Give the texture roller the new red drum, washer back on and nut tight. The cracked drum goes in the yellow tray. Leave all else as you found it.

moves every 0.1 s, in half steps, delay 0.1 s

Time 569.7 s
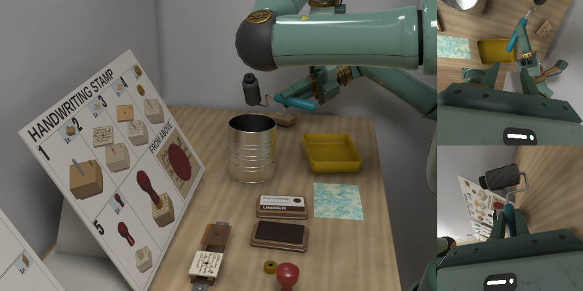C525 R535609533411533469516588545021e648621538 L551583523506599516525484595045e515553455

R595494498466506516500e620490471 L516510544490536508500
R600492501466508516500e622480475 L520512554491536506500
R599492503467508514500e620468479 L522512560491534506500
R589494504471506512500e605462483 L522512560493528507500
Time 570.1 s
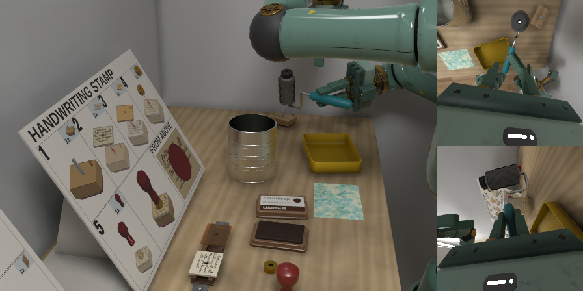C525 R555607533406515468508597521021e673619532 L554585533504600506550493586045e522553468

R574496504476504511500e586462485 L520510554494524506500
R554498502482504509500 L515510543497518505500
R535498502488502507500 L509506530499510502500
R516498501 L504502515502504501500
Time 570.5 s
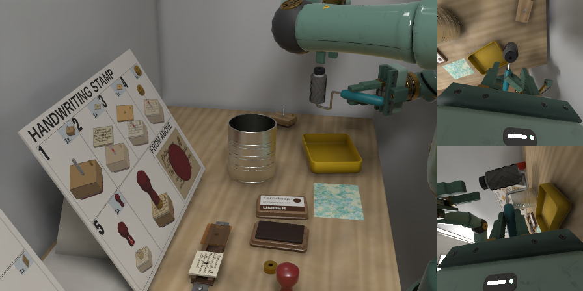C525 R571606534404502471501600503021e692612528 L558588544501600500566500575045e532553480

R506500499497500501500
hold
hold
R500498500502500501500
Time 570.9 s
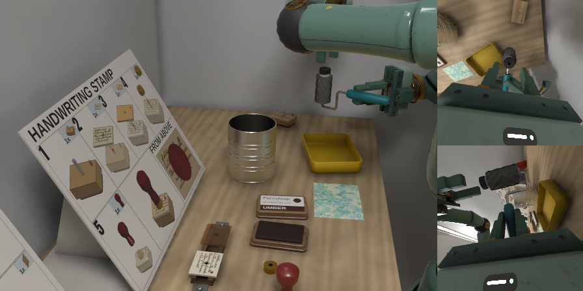C525 R574606534404500471500600499021e695610527 L559588546500600500567500574045e533554482

hold
hold
L498518499
L497534498
L497534498
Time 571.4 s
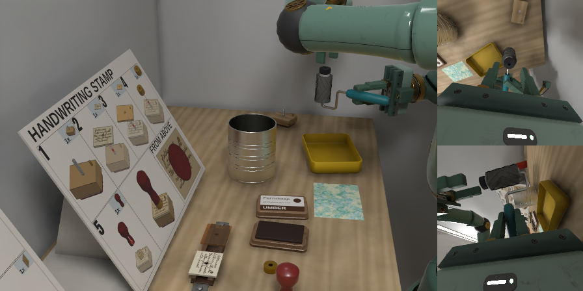C525 R574606534404500471500600500021e695610527 L559589546500600501567499574045e533555482

L498524499
L500514500
L501504498
hold
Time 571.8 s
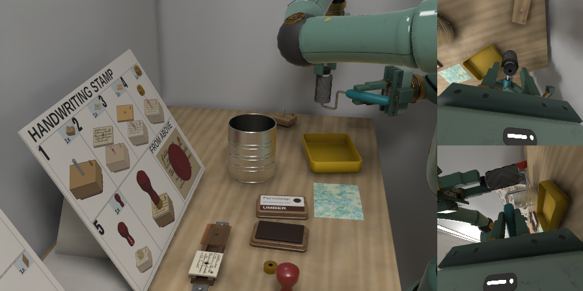C525 R574606534404500471500600500021e695610527 L558595546500600501567499574045e534560481

L500498500500500500460
L500498500500500500460
L500498500500500500466
hold
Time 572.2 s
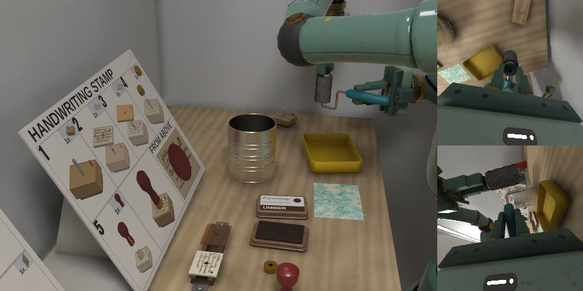C525 R574606534404500471500600500021e695610527 L558595546500600501567499574024e534560481

hold
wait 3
L501498498500456500500e497490501
L500498500500412500500
L500498500500396500500
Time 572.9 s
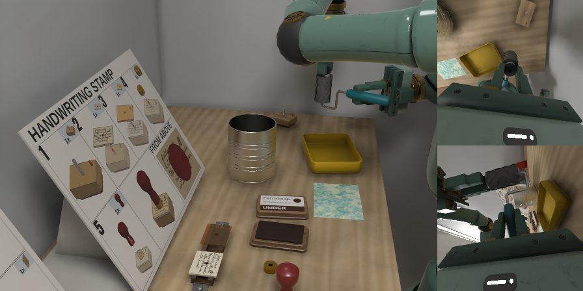C525 R574606534404500471500600500021e695610527 L558595546500600500550500587024e534559481

L500498500500396500500
L501498498500394500500e491466496
L501498498500396500500
L500498500500396500500
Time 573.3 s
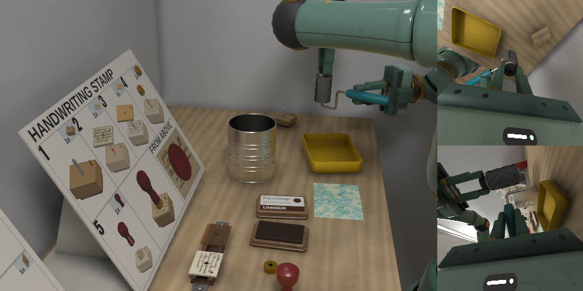C525 R573606534404500471500600500021e694610527 L558595546500600501474499597024e531552480

L500498500500394500500
L500498500500394500500
L500496500498396499500e502468501
L500496500498396499500
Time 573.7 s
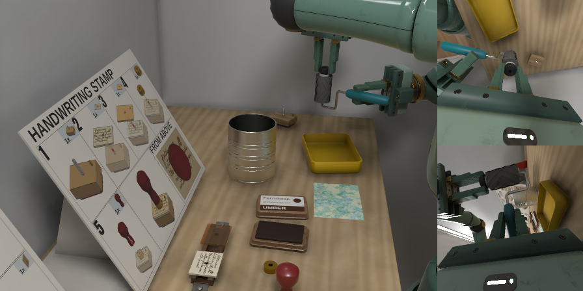C525 R573606534404500471500600500021e694610527 L558595546500600501418499558024e530543479

L500498500500394500500
L500498500500396500500
L500496500500396500500
L500496500500396500500
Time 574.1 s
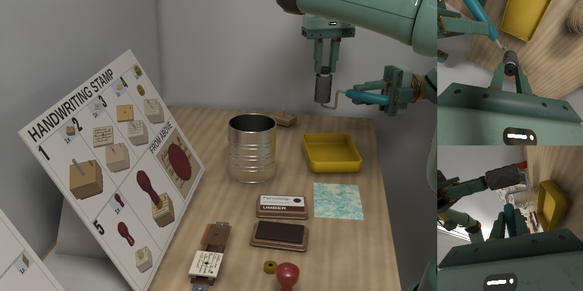C525 R573606534404500471500600500021e694610527 L558595546500600500401500483024e531536480

L500496500501396498500
L500496500501396498500
L500496500501394498500
L500496500500394500500
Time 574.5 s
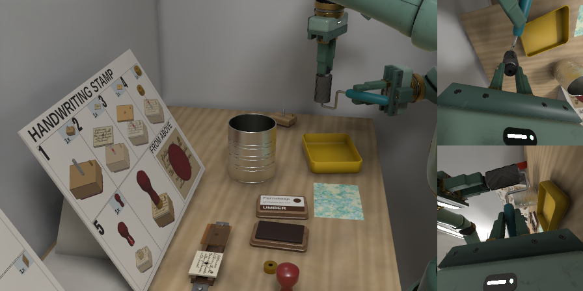C525 R573606534404500471500600500021e694610527 L558595546500600500450500413024e533528480

L500496500500396500500
L500496500500396500500
L500496500503404499500
L500496500502440501500
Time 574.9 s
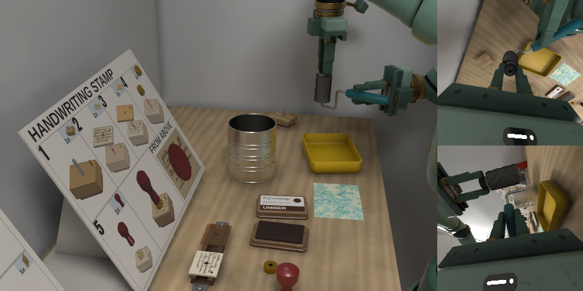C525 R573606534404500471500600500021e694610527 L558595546500600500525500403024e536520481

L500496500500478500500
hold
hold
L500496500500548500514
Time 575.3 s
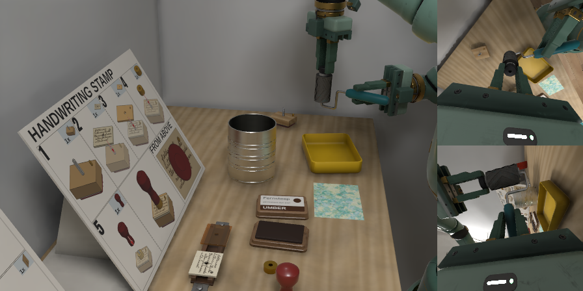C525 R573606534404500471500600500021e694610527 L558595546500600500543500410024e538517481

L500496500500594500508
L500498500500612500500
L501500498500612500500
L501502498500614500500
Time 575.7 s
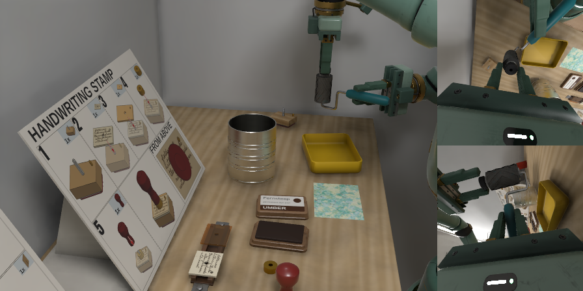C525 R574606534404500471500600500021e695610527 L558595546500600500479500402032e535523480

L501502498499612502500
L501500498499612502500
L501500498498610499500
L501500498498610499500
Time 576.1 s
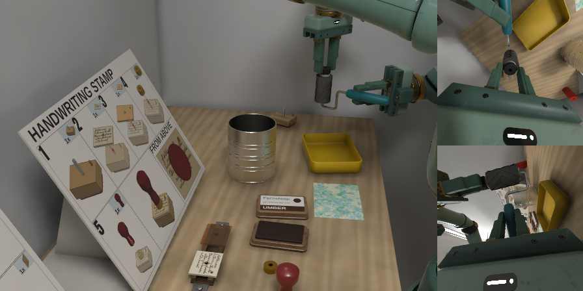C525 R574606534404500471500600500021e695610527 L558595546500600500413500450032e531531479

L500500500499612502500
L501500498499612502500
L503500499500612500500
L503500499500612500500
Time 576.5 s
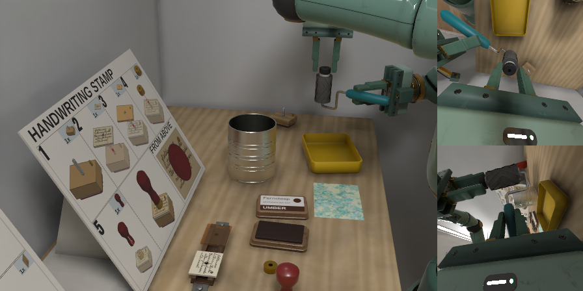C525 R574606534404500471500600500021e695610527 L558595546500600500405500531032e530539480

L500500500500610500500e502544501
L501500498500612500500
L501502498500612500500
L501500498500612500500
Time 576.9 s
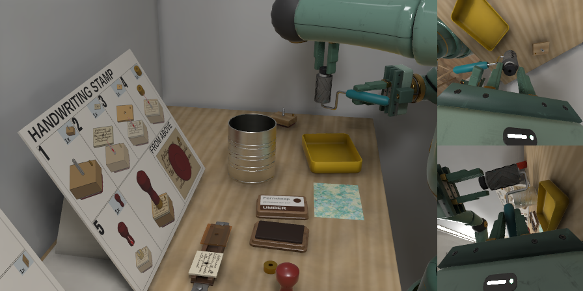C525 R573606534404500471500600500021e695610527 L558595546501600500459500591032e531548480

L503500499500612500500
L500500500500610500500e513540506
L500500500500610500500
L501500498500610500500
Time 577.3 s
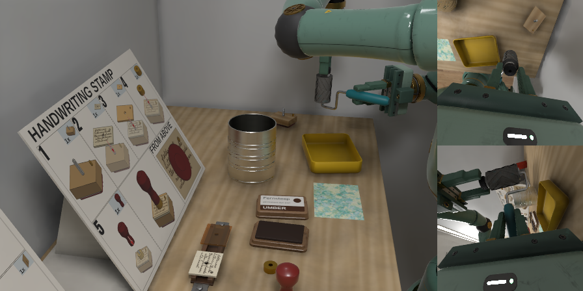C525 R574606534404500471500600500021e695610527 L558595546501600500540500591032e533556481

L503500499502612501500e506514502
L501500498502612501500e501506498
L500498500500610500500e500498500
L500500500500610500500e500498500
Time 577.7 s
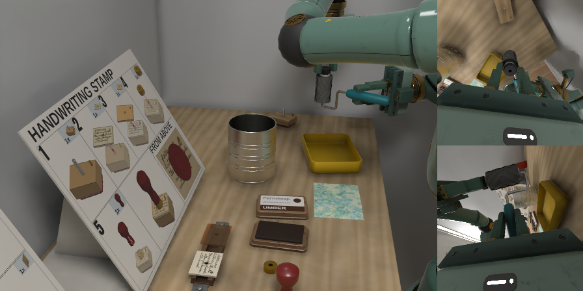C525 R574606534404500471500600500021e695610527 L558595546500600500595500531032e534560481

L500500500500612500500e498496499
L501498498500612500500e500500500
L501498498500596500468e498498499
L500500500500520500500
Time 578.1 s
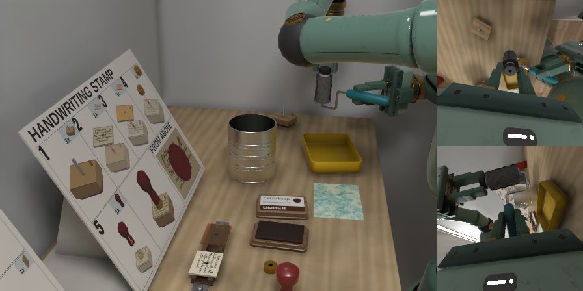C525 R574606534404500471500600500021e695610527 L558595546500600500592500460032e534560481

L500500500500434500500
L500498500500394500500
L501498498500388500500
L501498498502388501500
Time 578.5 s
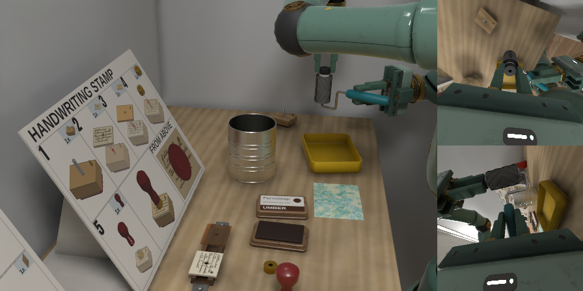C525 R573606534404500471500600500021e695610527 L558595546500600500600500495024e532555481

L500498500502388501500
L500498500500388500500
L500498500500390500500
L500498500500390500500
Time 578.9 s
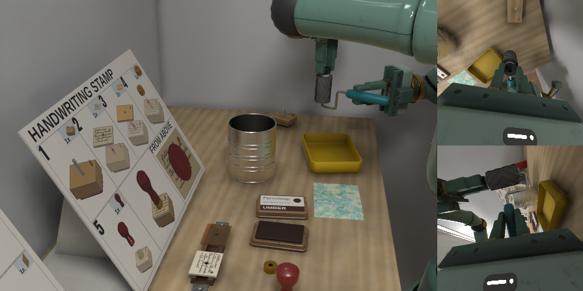C525 R573606534404500471500600500021e695610527 L558595546500600501571499571024e530546480

L500498500500388500500
L500498500500388500500
L500496500500388500500
L500496500500388500500
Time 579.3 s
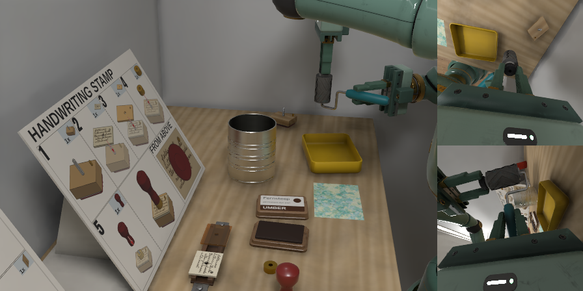C525 R573606534404500471500600500021e695610527 L558595546500600501495499600024e530538479

L500498500500388500500
L500498500500388500500
L500496500500390500500
L500496500500388500500
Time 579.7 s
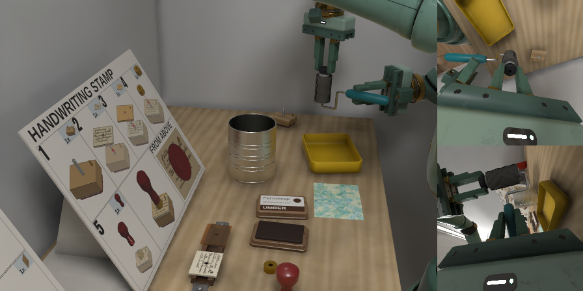C525 R573606534404500471500600500021e694610527 L558595546500600500423499563024e532530480

L500496500501388498500
L500496500501388498500
L500496500501390498500
L500496500501390498500
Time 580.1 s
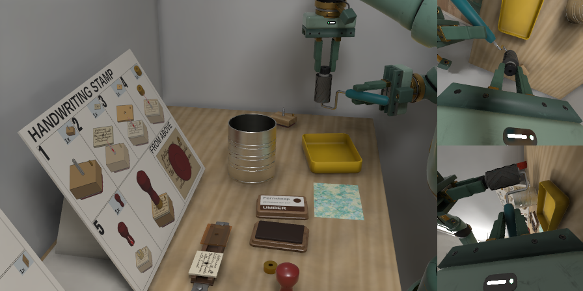C525 R573606534404500471500600500021e694610527 L558595546500600500401500485024e535522480

L500496500501388498500e511482502
L499496502501388498500e502498501
L499496502501388498500e500500500
L499496502501388498500e499498497
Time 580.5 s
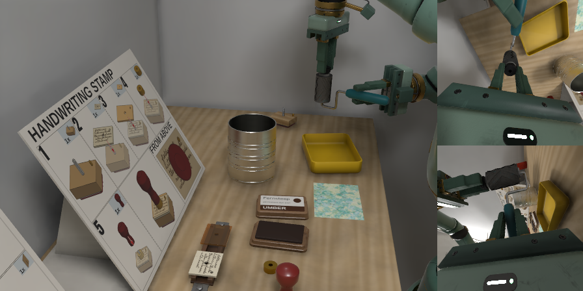C525 R573606534404500471500600500021e694610527 L558595546500600500436500423024e538517481

L500496500501390498500e500498500
L500496500503390499500e503492499
L500496500502396501500
L499496502500434500500
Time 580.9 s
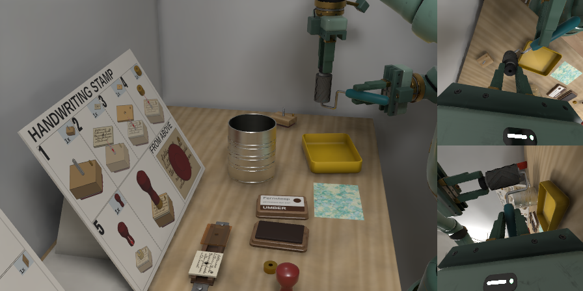C525 R573606534404500471500600500021e694610527 L558595546500600500514500401024e539516481

L499496502500476500500
hold
hold
L500498500502548501515
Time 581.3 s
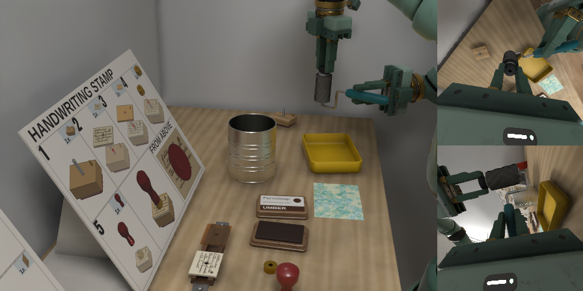C525 R573606534404500471500600500021e694610527 L558595546500600499543499410024e540514481

L500498500502594501508
L500498500500612500500
L500500500498614499500
L501500498498612499500
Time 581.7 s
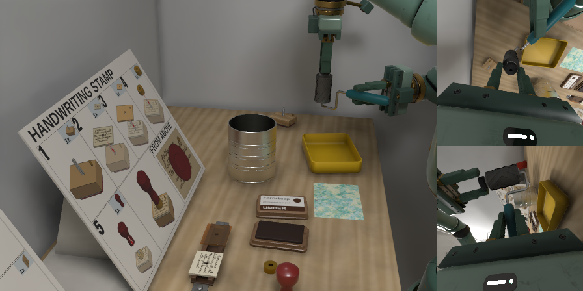C525 R573606534404500471500600500021e695610527 L558595546500600500490500401032e536519480

L501500498500612500500
L501500498500612500500
L501500498499610502500
L501500498499610502500
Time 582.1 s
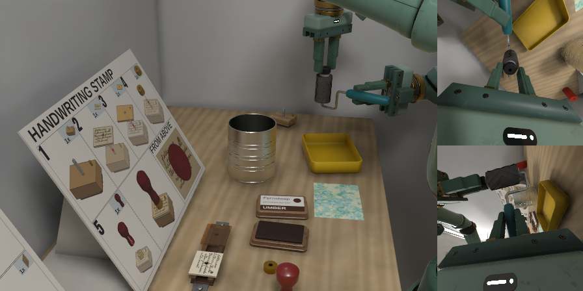C525 R574606534404500471500600500021e695610527 L558594546500600500413501450032e532529480

L501500498500612500500
L501500498500612500500
L500500500500612500500
L500500500499610502500
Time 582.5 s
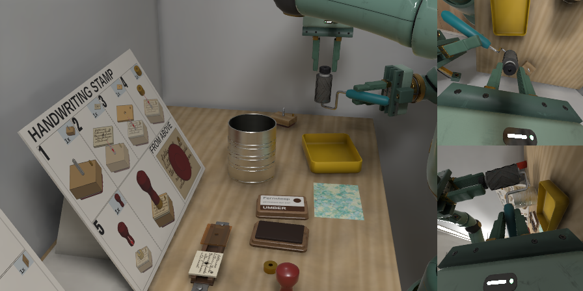C525 R573606534404500471500600500021e695610527 L558594546500600500405500531032e530537479

L503500499499610502500
L503500499500612500500
L501500498500612500500
L501502498500612500500
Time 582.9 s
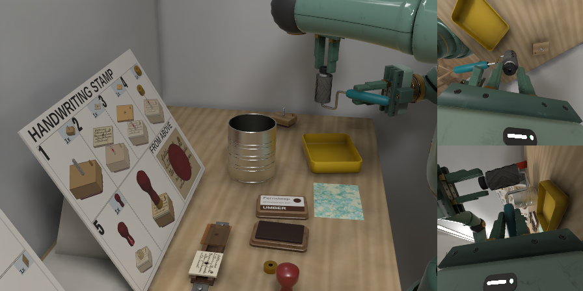C525 R574606534404500471500600500021e695610527 L558594546500600500459500591032e530545480

L503500499500612500500
L500500500500610500500e509540504
L500500500500610500500
L501500498500612500500
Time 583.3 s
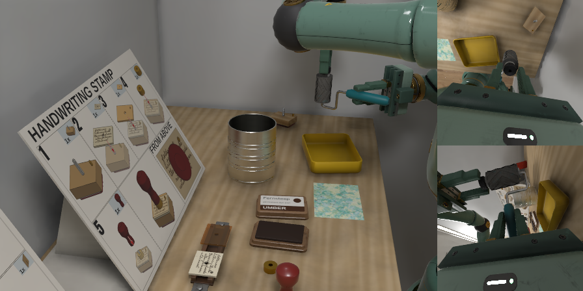C525 R574606534404500471500600500021e695610527 L558595546500600500540500592032e532553480

L501500498500612500500
L501500498500612500500
L501500498500610500500e506512502
L500500500500612500500e500498500
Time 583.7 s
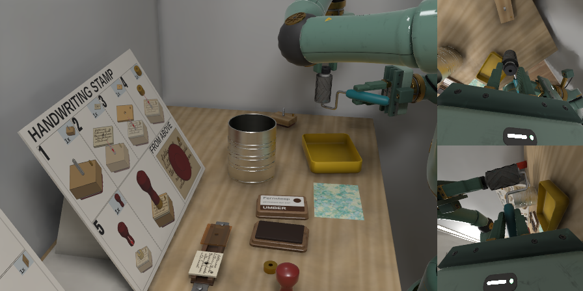C525 R574606534404500471500600500021e695610527 L558595546501600500595499531032e534560481

L500500500502612501500e498498499
L501500498500610500500e500502500
L501498498500596500468
L502498501500518500500
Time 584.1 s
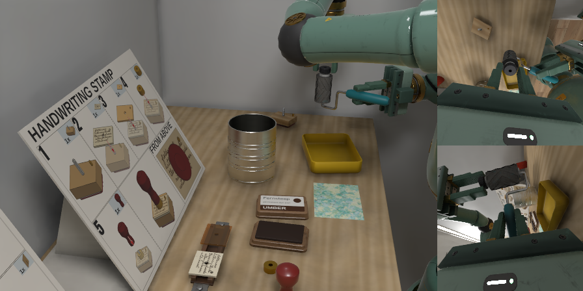C525 R573606534404500471500600500021e695610527 L558595546500600500588500452029e534560481

L502498501500436500500
L500498500500396500500
L500498500502388501500
L500498500502386501500
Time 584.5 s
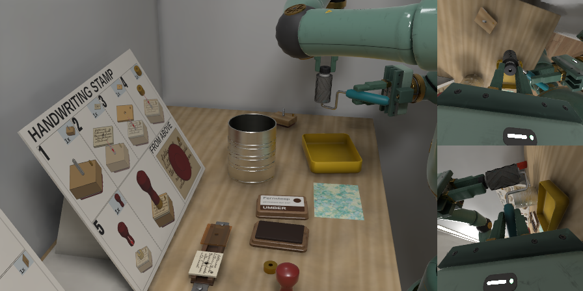C525 R573606534404500471500600500021e695610527 L558595546500600500600500494024e533556481

L500498500502388501500
L498498499500388500500e492468497
L498498499500388500500
L498498499502388501500
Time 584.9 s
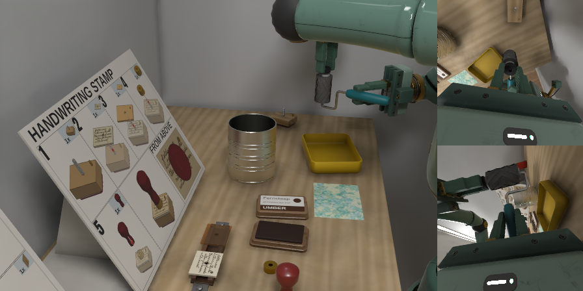C525 R573606534404500471500600500021e694610527 L558595546500600500578500563024e531548480

L500496500499390502500
L500496500499390502500
L499496502500388500500
L498498499500388500500
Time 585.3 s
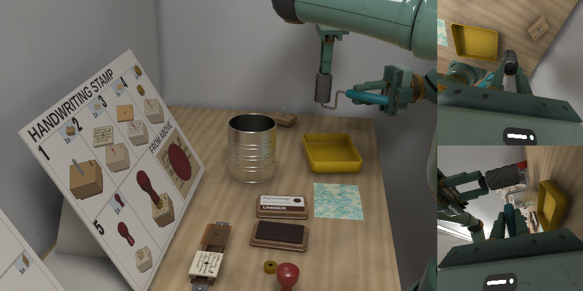C525 R573606534404500471500600500021e694611527 L558595546500600500496500600024e530540480

L498496499500388500500
L498496499500388500500
L500496500500388500500
L500496500500388500500
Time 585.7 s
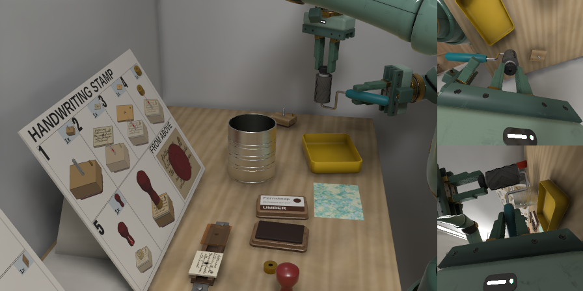C525 R573606534404500471500600500021e694611528 L558595546500600501423499563024e531532479

L500496500498390499500
L500496500499388497500
L500496500501388498500
L500496500500388500500
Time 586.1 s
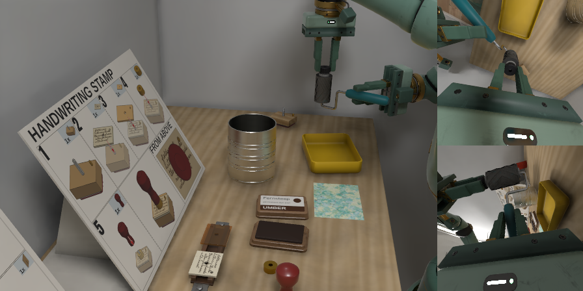C525 R573606534404500471500600500021e694611528 L558595546500600500401500485024e534524480

L500496500500390500500
L500496500501390498500e506488502
L500496500503390499500e498498499
L498498499502388501500e498502499
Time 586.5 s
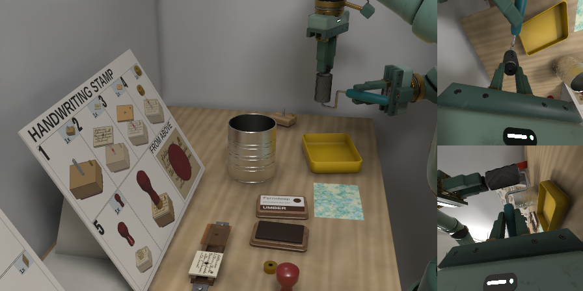C525 R573606534404500471500600500021e694610527 L558595546500600500436500423024e538517481

L500498500500388500500e503498502
L500496500501390498500
L500494500502396501500
L500496500502434501500
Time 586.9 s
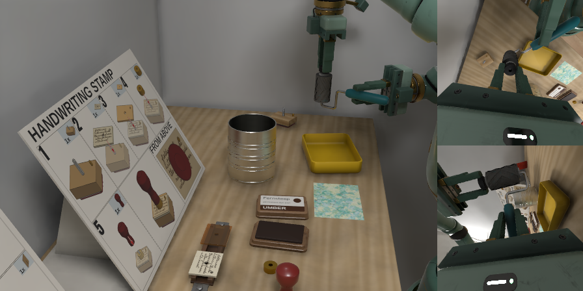C525 R573606534404500471500600500021e694610527 L558595546500600500524500403024e539516481

hold
hold
L500498500500500500500
hold
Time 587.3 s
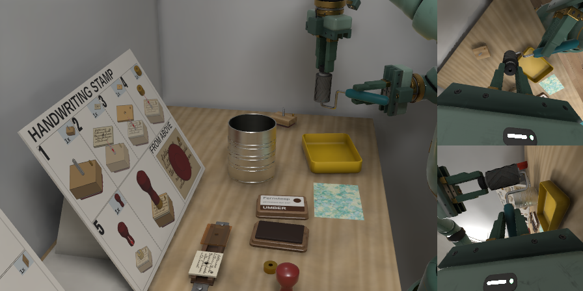C525 R573606534404500471500600500021e694610527 L558595546500600500542500409024e541513481

L500496500500508500515
L500496500500548500508
L501498498500590500500
L501502498500610500500
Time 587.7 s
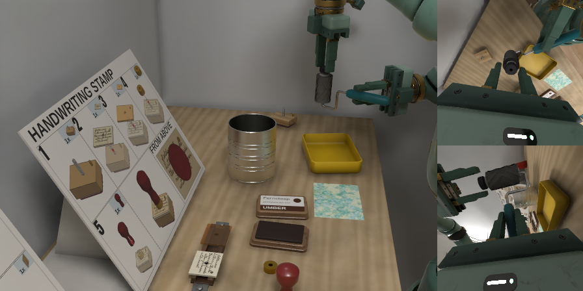C525 R574606534404500471500600500021e695610527 L558594546500600500520500402032e540514481

L500502500499612502500
L500500500499610502500
L501500498500610500500
L501500498498612499500
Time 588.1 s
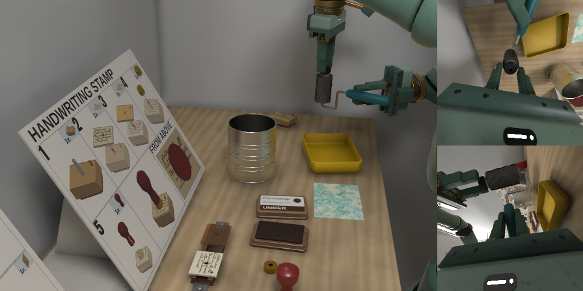C525 R574606534404500471500600500021e695610527 L558594546500600500441500419032e534523480

L501500498499612502500
L501500498499610502500
L503500499500612500500
L501500498500610500500
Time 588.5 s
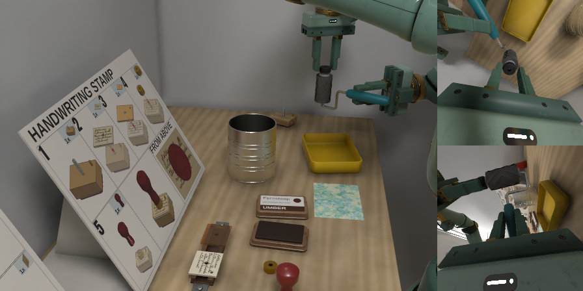C525 R574606534404500471500600500021e695610527 L558594546500600500401500490032e531532479

L501502498499610502500
L501500498499612502500
L500500500500612500500
L501500498498612499500
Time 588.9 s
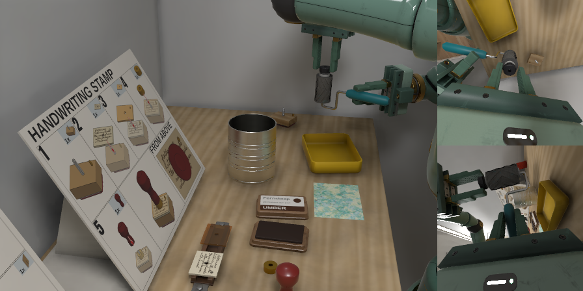C525 R574606534404500471500600500021e695610527 L558594546500600500419500559032e530540479

L501500498499612502500
L503500499500610500500
L503500499500610500500
L500500500500610500500e509542504
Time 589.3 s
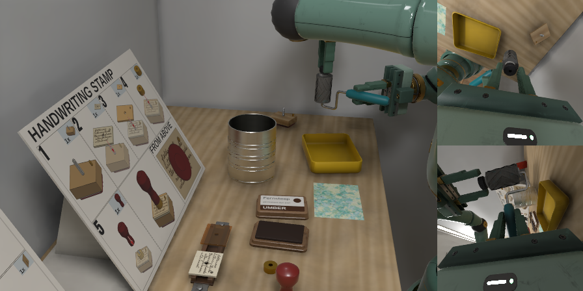C525 R574606534404500471500600500021e695610527 L558594546500600500490500599032e531548480

L500500500500612500500
L501502498500612500500
L501500498500612500500
L503500499500612500500
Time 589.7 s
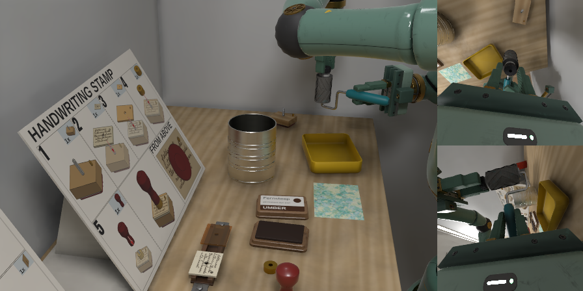C525 R574606534404500471500600500021e695610527 L558594546500600500574500567032e533556481

L502500501500610500500e505512503
L500500500500610500500e500502500
L498498499500612500500e500502500
L501498498500610500500e501502498
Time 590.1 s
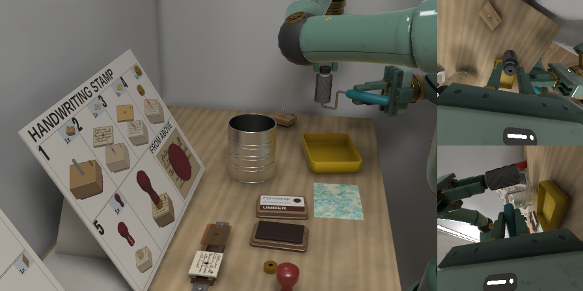C525 R573606534404500471500600500021e695610527 L558594546500600500600500490032e534560481

L501500498500596500468
L500500500500520500500
L500500500500436500500
L500498500502394501500
